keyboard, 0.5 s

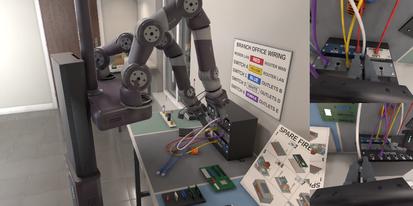R 284 471 1006, 35 91 21, -49 0 87, 12. L 252 603 1166, 49 87 8, -15 -1 99, 12. Base. Camera 735, -1 38 93, 100 2 0

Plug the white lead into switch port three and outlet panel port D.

R> x12 L> d10 f3 w3 e1 l1 x12
